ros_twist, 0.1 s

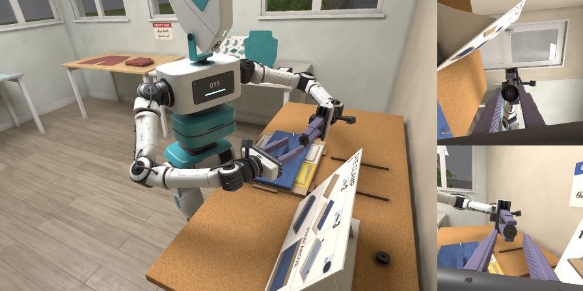R 530 24 224, 0 100 0, 100 0 -9, 51. L 529 91 222, 23 -97 -5, 8 -3 100, 32. Base. Camera 1007 -598 679, -71 49 -50, 60 80 -6

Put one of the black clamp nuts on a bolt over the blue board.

right_twist: {linear: {x: 0.000, y: 0.000, z: 0.000}, angular: {x: 0.00, y: 0.00, z: 0.00}}
right_gripper: {position: 0.051}
left_twist: {linear: {x: -0.003, y: -0.009, z: 0.001}, angular: {x: 0.00, y: 0.00, z: 0.00}}
left_gripper: {position: 0.000}
cmd_vel: {linear: {x: 0.000, y: 0.000}, angular: {z: 0.00}}
